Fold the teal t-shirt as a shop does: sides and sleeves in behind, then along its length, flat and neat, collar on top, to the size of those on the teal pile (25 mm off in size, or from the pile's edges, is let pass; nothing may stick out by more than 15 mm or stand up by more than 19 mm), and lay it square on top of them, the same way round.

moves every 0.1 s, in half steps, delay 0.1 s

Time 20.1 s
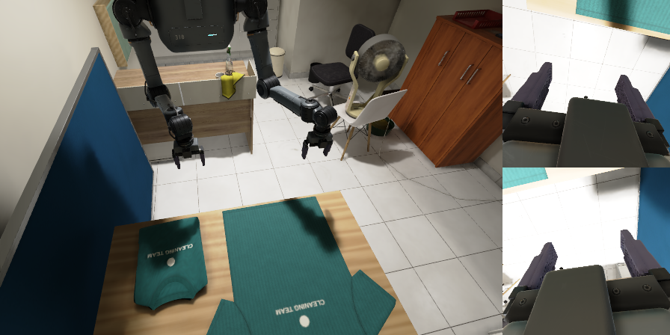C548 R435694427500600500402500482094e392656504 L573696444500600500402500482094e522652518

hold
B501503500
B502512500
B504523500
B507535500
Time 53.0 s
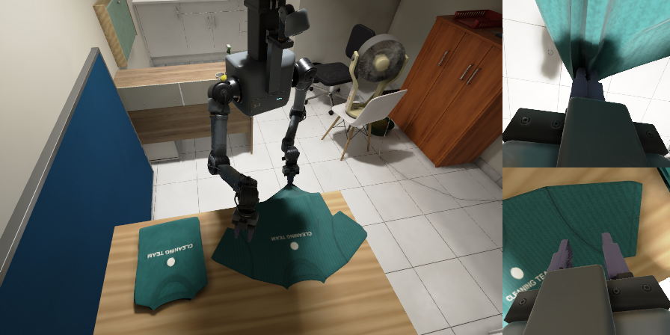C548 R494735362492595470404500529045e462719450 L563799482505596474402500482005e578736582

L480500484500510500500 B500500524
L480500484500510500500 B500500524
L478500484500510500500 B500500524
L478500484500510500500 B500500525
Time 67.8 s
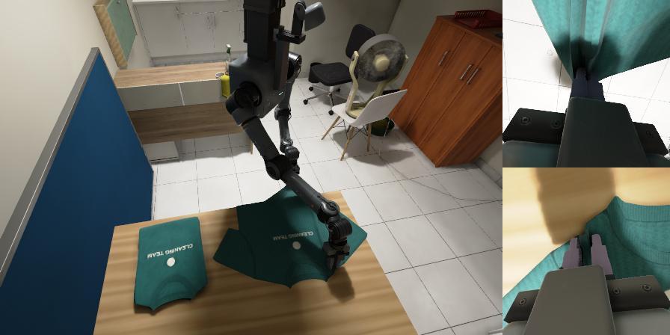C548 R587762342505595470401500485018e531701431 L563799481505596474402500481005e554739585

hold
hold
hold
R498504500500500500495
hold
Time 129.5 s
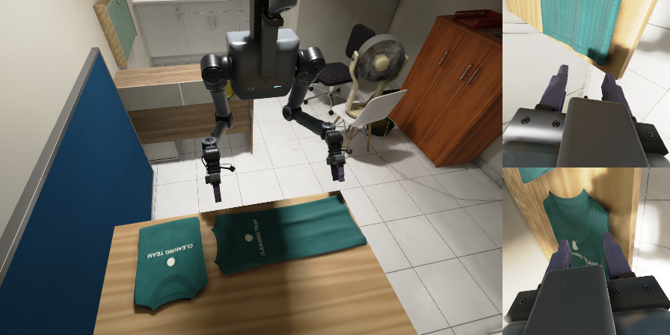C548 R461739411513570430488572569048e463716537 L612739440514570429488572568051e564715557

B498512459
B498516446
B498519438
B498520433
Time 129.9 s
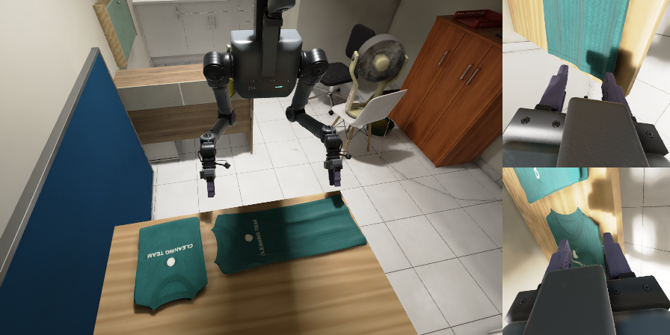C548 R451739419505570429496572570048e468716544 L604739431505570428496572569051e570715552

B497520432
B497519436
B498516444
B499513456
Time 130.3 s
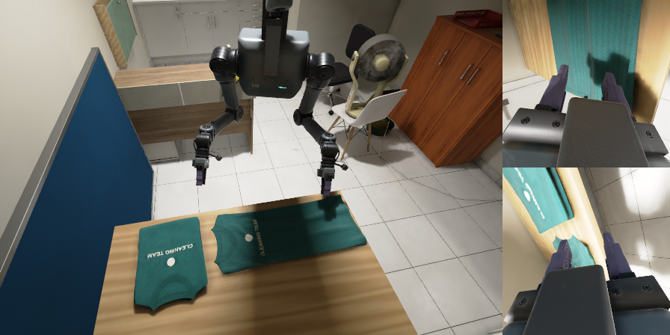C548 R436739437490570429510572569048e478716556 L589739417491570429510572569051e579715543

B499509470
B499504485
hold
hold
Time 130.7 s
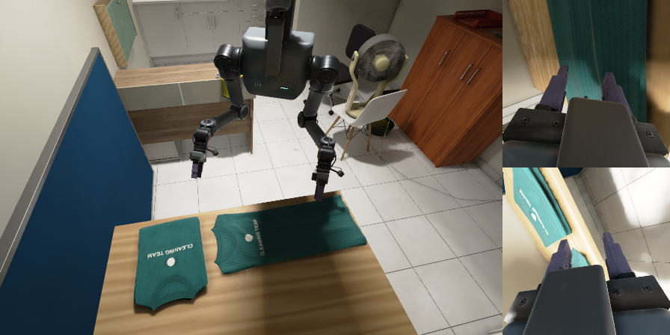C548 R430739447483570430517572568048e483716561 L580739412484570430517572567051e583715538

hold
hold
hold
hold
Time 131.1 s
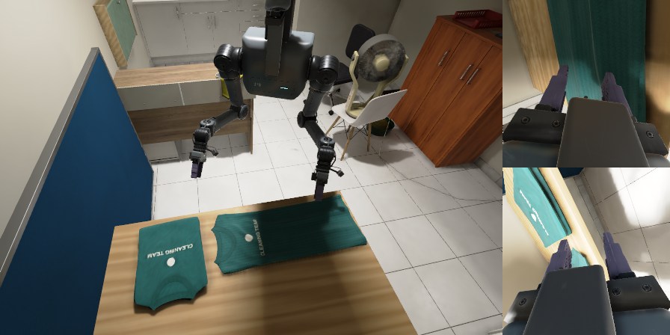C548 R430739446483570430517572568048e483716561 L580739412484570430517572567051e583715538

hold
R505500497500498502500 L499500496500498502500
R513498493500494502503 L501498494500496502500
R518498490503492504500 L502496489503492504500
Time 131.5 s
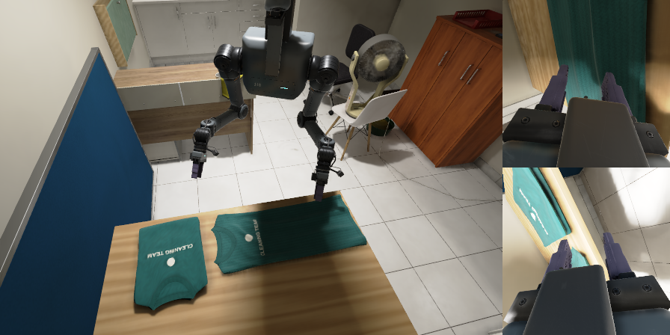C548 R431739446484570430515572568048e483716561 L580739411484570430515572568051e583715537

R525496485503490505504 L501496485503488505500
R537494480504484507500 L500496480504484507500
R546494476506480509500 L500494478506482509503
R553494471506478511500 L500492471506478509500
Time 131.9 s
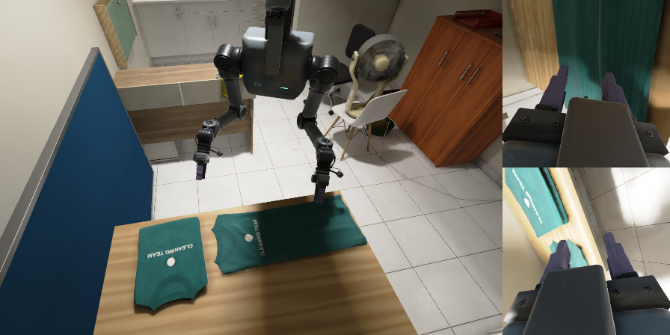C548 R437738443487571431505570571052e481716561 L580738408488571431505570571051e582716535

R559492468506476511504 L499490465506474511505
R565492468508474511500e465504481 L497492466509472513500
R565492468509472513500 L497492466509472513500
R563492469507472513500 L496492468507472513500
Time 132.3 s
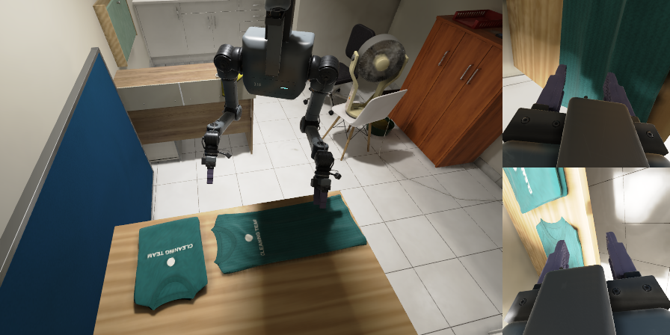C548 R451736435494574433485565574056e474717558 L579736401495574433484566574056e585717527

R563494469507472513503 L496492468507472513504
R564496473509472513500 L496494468509474513500
R564492473507472513500 L493494467509474513500
R564492473506472511500 L491494467507472513500
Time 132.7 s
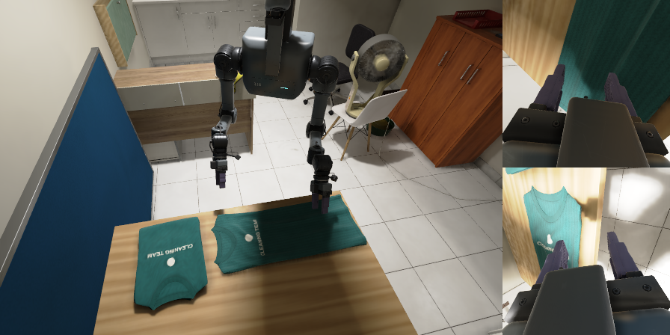C548 R465735429500578437463558572059e468717550 L578735393501578437463558572060e591717515

R562496475508472511504 L492494469507472513503
R565496477509472513500 L492494469509472513500
R563494477507472513500 L490494469509472513500
R559496478507472513500 L488496470507474513500
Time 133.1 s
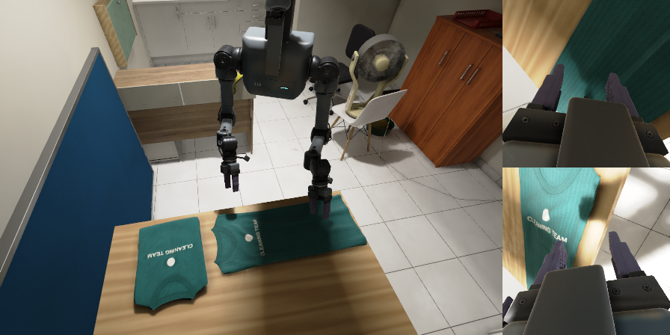C548 R479734423506582443443550565063e467717540 L576734386506582443442550565063e596715500

R561498479509474513500 L488498472507474513503
R562498481509474513500 L488498472509472513500
R562496481506472511503 L488496472509472513500
R560498484506472511500 L486496472509474513500
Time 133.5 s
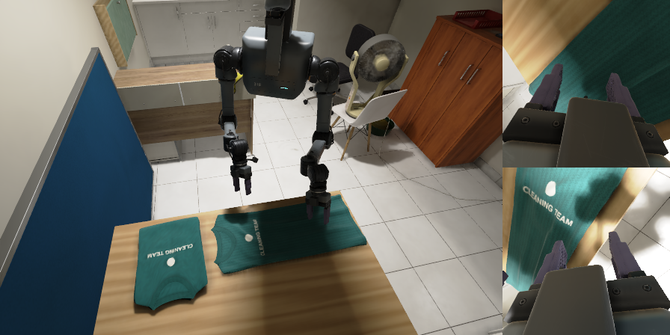C548 R492733418509586449426539554063e469715530 L573733380509586449425540553066e595711488

R560498486509472513500 L482498473509474513500
R560498484509472513500 L482498471507472513500
R560498482507472513500 L480498471507472513500
R558498486507472513500 L478498474507474513500
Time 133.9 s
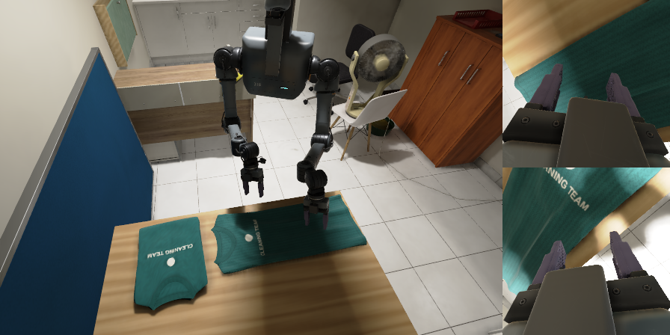C548 R506733414511589457412529538066e474712520 L569733374511589457412529538066e590706477

R553498489508476511500 L479498476506476511500e463470459
R533498493506486507500e518482466 L487498484506484507500
Re503488477
hold
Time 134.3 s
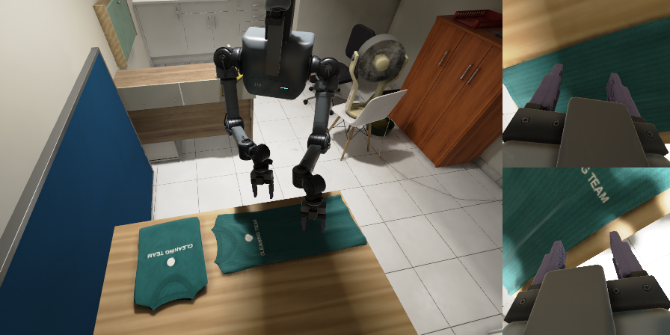C548 R515732412510592462406521526066e479707511 L566732369511592462406521525066e583700469

Re500494488
Re496490482
R511500496502494502503 L496500493500496502503
R535500491506482507500 L486500482504484507500
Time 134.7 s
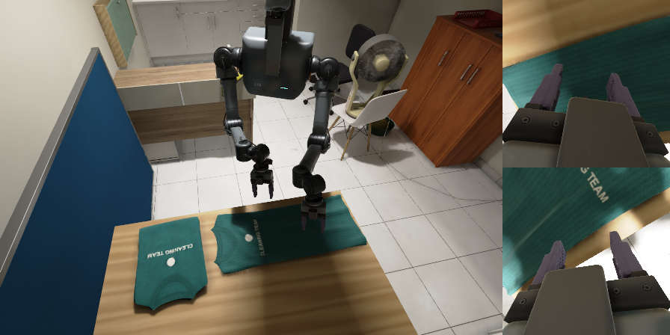C548 R515732412510592462406521526066e478706508 L566732369511592462406521525066e583700469

R543500491506480509500e519474461 L482498481506480509500
R523498493e508478468 L489496488
Re498486478 L497500496
Re494488481
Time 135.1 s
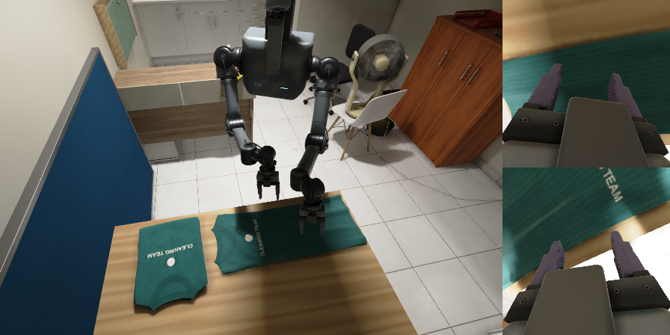C548 R522732410509593466403516516069e481701501 L563732366510593466403516516069e579696465

R506500501502496502500 L496502499500496502500
R529498492504484507500e512472469 L487498484504484507500
R551498490506476511500 L476496474506476511500
R556498486506474511500 L472496471507474513500
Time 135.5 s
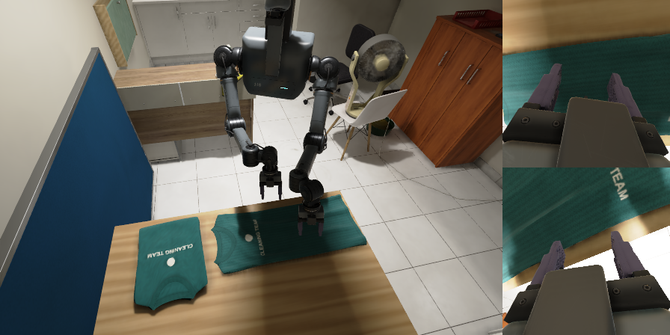C548 R526732410509595468401512509069e481697496 L561732364509595469401512509069e576694463

R549500492506478509500e521456461 L475500479506478511500
R526500499505488505500 L486502491503488505500e494486489
R506498501502496502500 L497500496500496502500e519510504
Le527518511
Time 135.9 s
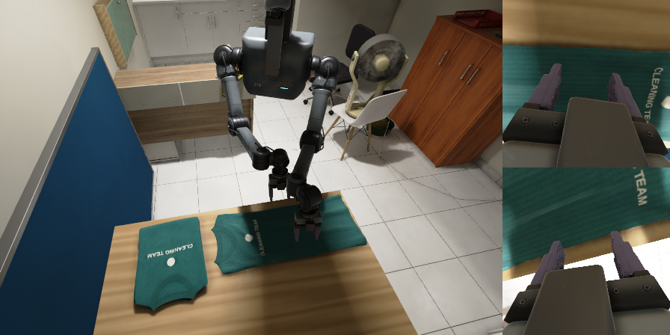C548 R534732408507596473400506496069e485689488 L556732360507596473400506496069e570687458

L500500502e524518509
Le520516508
Le520512508
R500500500
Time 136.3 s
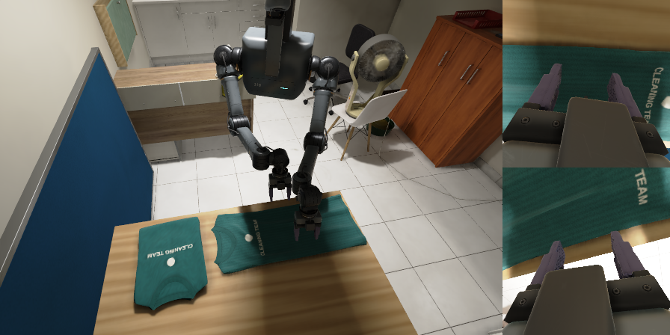C548 R534732408507596473400506496069e486689488 L556732360507596473400506496069e575691460

Le515508505
L500500500
Re497496495
Re491488487
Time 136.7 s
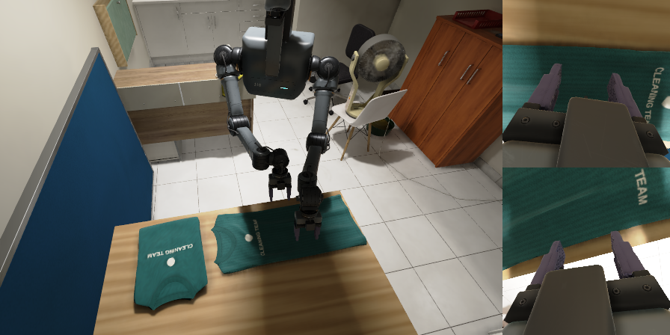C548 R534732408507596473400506496069e485689488 L557732361507596473400506496069e579692461

R500500498e491484484 L498500498
R516500499503492504500e504476481 L490500492503492504500
R534500497504484507500 L483500487506484507500e488478480
R536498495504482507500 L482498483504484507500
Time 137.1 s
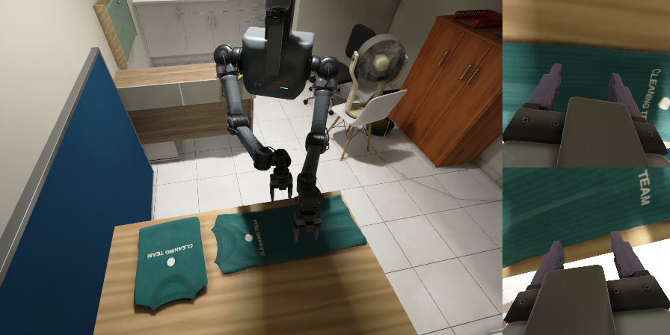C548 R537732408506597475400505492069e485685485 L555732360506597475400504492069e577691460

R528500496504486507500 L487498488503486505500
R518500500503490505500 L488500492503490505500
R510500500e508478488 L491502496
R506498499500498500500e502486491 L495500497500498502500
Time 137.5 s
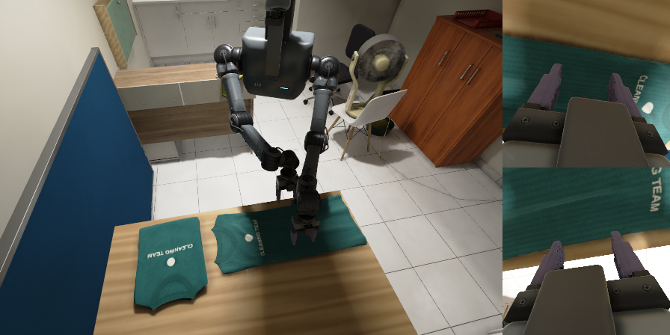C548 R542732407504597478402500483069e489678481 L552732357504597478402500483069e575687456

hold
hold
hold
R500504500 L500504500
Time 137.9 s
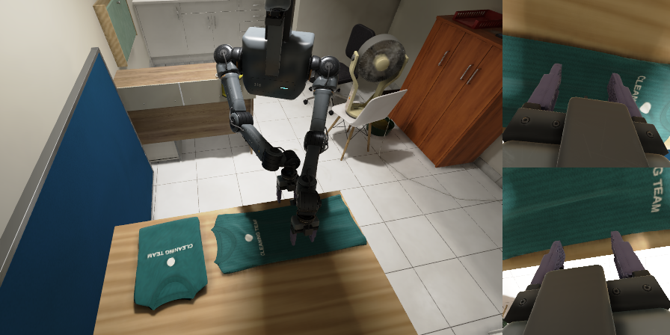C548 R542732407504597478402500482069e489677480 L552732357504598478402500482069e574686456

R500516500e502514500 L500516500e502516500
R500534500e502532500 L500532500e502534500
R500546502e502544500 L502546502e502544500
R500550502e500544502 L500550502e500544500
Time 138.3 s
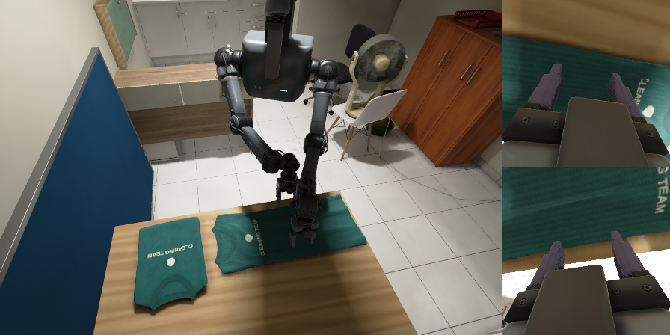C548 R543737407504597478402500482069e489680480 L552737357504598478402500482069e574690456

R500550500e500542502 L500550500e498542500
R500540498e502540500 L498540500e500540500
R500526498e506536499 L500526500e502538498
hold
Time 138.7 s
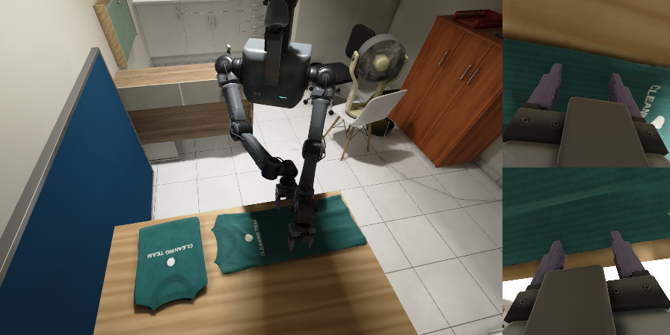C548 R542747407504597478402500482069e489690481 L552747357504598478402500482069e574699456

hold
hold
hold
hold
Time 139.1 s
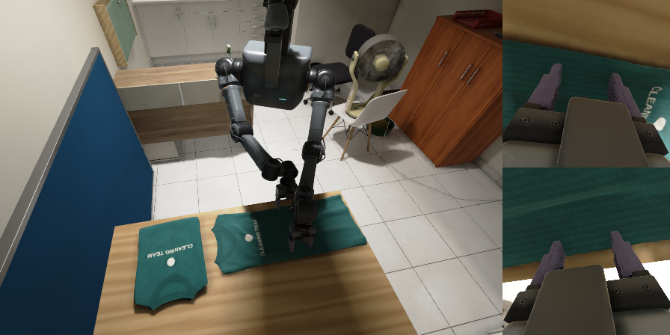C548 R543747407504597477402500482069e489692480 L552748357504597478402500482069e574702456

R500506502 L500506500
R500512500 L500510500
R500518500 L498518502
R498522502 L498524502
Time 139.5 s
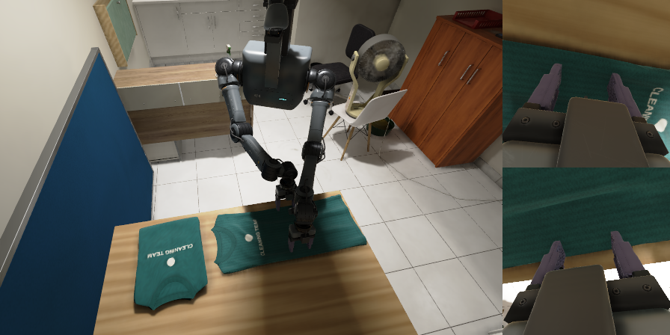C548 R543749407504597477402500482069e489693481 L552749357504597478402500482069e574702456

R498526502 L500526502
R500528500 L500526502
R500528500 L500528502
R500526502502498500500 L500526500
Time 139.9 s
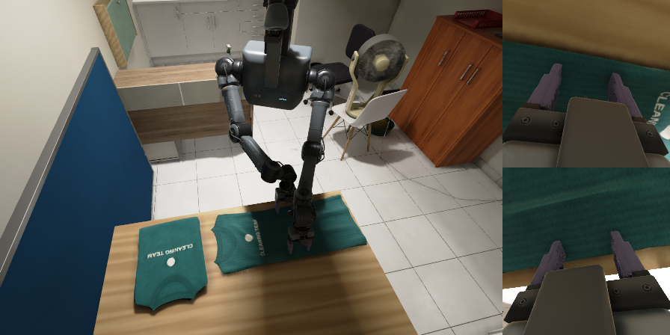C548 R543755407504597477402500482069e488694481 L552755357504598478402500482069e574703457

R500526502 L500526500
R500524500500500500500 L500524500
R498520500 L500518502
R500514502 L498512500
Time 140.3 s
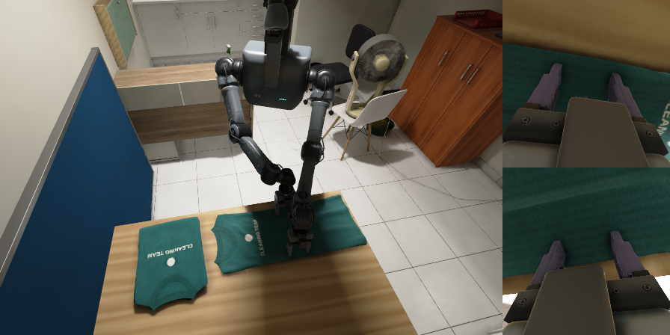C548 R542761408504598478402500482069e487695482 L552761358504598478402500482069e574703457

L498506500
hold
L500504502
hold
R500506500500500500495 L500504502500498498495
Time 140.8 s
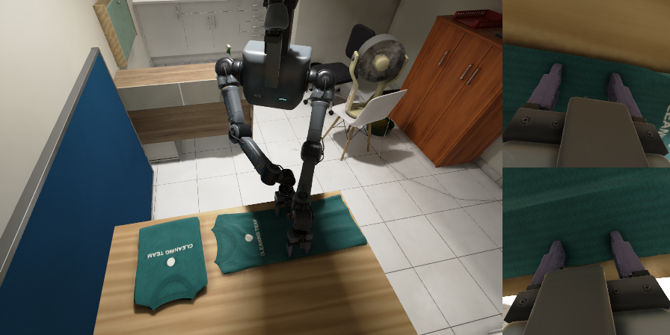C548 R543761408504598478402500482069e487695482 L552761357504597478402500482069e573703457

hold
R498506502 L500506502500500500500
R498506502500500500490 L500506502500500502490
hold
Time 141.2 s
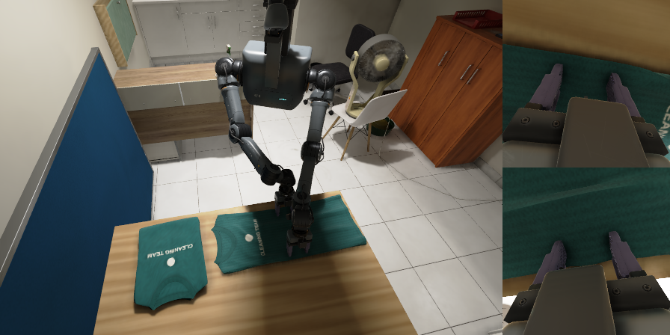C548 R543761407504597478402500482065e487695482 L552761357504597478402500482064e573703457

R499506504500500500497 L501506504500500500497
hold
hold
R498506502500500500496 L500506502502500500496
